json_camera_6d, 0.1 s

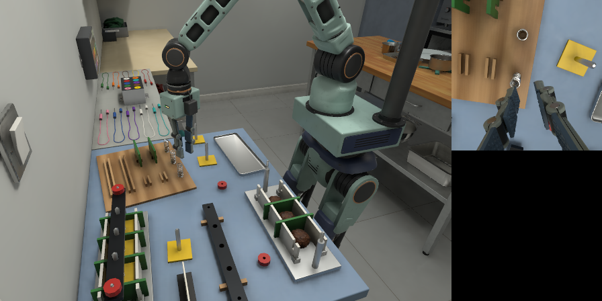R -124 -6 915, 0 85 53, 65 -40 64, 26. Base. Camera 586, 1 -85 -53
{"arm": {"position": [-0.124, -0.006, 0.915], "rotation": [-0.757, -0.348, 0.554, 0.654, -0.401, 0.642], "gripper": 0.026}, "base": [0.000, 0.000, 0.000]}

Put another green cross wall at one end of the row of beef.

{"arm": {"position": [-0.165, -0.024, 0.944], "rotation": [-0.651, -0.414, 0.636, 0.759, -0.342, 0.554], "gripper": 0.026}, "base": [0.000, 0.000, 0.000]}
